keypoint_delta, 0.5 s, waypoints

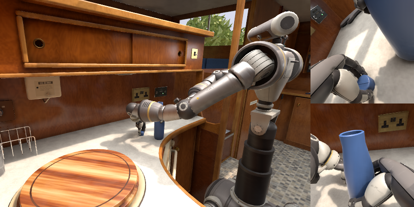R 34 347 961, -66 67 -34, -46 0 89, 49, tips 13 9 104, 18 70 105, 3 72 105, -11 73 102, -23 67 92. L -70 449 1002, 0 100 0, -33 0 -94, 27, tips 13 -19 104, 20 -58 106, 5 -58 106, -8 -34 49, -18 -33 44. Camera 1345, 1 25 97, 100 -4 0

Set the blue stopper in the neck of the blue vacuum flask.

R500500500493500515507500487t502531493i499484498m500491499r501495500l500499500 L500475499505500515494500486t502470489i498515495m499516493r500499498l500499499
